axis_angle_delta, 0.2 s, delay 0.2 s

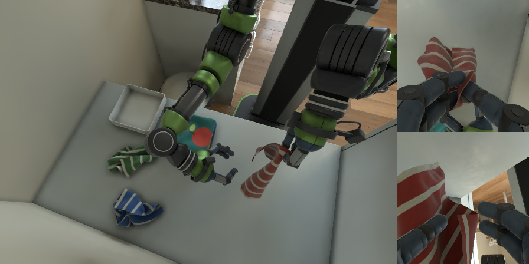R 544 -114 197, -51 59 -63, -75 -66 -1, 34, tips 0 -26 145, 12 25 146, -12 25 146. L 516 0 362, 21 2 -98, 98 8 21, 0, tips 0 6 146, 12 -6 147, -12 -3 147. Base. Camera 709 -109 831, -32 -20 -93, -43 90 -5

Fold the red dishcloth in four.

right position: 0.3 1.6 1.3; rotation: -0.03 -0.01 1.00 9.0; gripper: 3.4; thumb: 0.0 0.0 0.0; index: 0.0 0.0 0.0; middle: 0.0 0.0 0.0
left position: 0.4 0.1 0.1; rotation: -0.02 -0.08 -1.00 6.9; thumb: 0.0 -3.1 -2.0; index: 0.0 2.5 -1.4; middle: 0.0 2.3 -1.3
base: 0.0 0.0 0.0
